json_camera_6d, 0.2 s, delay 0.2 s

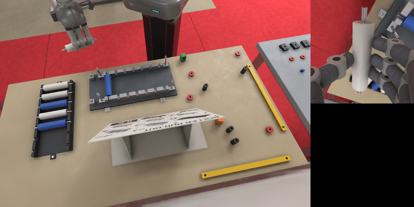R -344 -283 751, -11 49 87, 58 74 -34, 24, tips 0 -25 175, 30 22 178, 0 22 178, -30 22 178. Base. Camera 1594, -3 -44 -90
{"arm": {"position": [-0.344, -0.283, 0.751], "rotation": [0.808, -0.467, 0.359, 0.580, 0.739, -0.343], "gripper": 0.024, "thumb": [0.000, -0.025, 0.175], "index": [0.030, 0.022, 0.178], "middle": [0.000, 0.022, 0.178], "ring": [-0.030, 0.022, 0.178]}, "base": [0.000, 0.000, 0.000]}

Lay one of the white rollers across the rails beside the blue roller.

{"arm": {"position": [-0.309, -0.248, 0.759], "rotation": [0.639, -0.629, 0.443, 0.759, 0.609, -0.229], "gripper": 0.009, "thumb": [0.000, -0.004, 0.166], "index": [0.030, 0.011, 0.174], "middle": [0.000, 0.009, 0.174], "ring": [-0.030, 0.011, 0.174]}, "base": [0.000, 0.000, 0.000]}
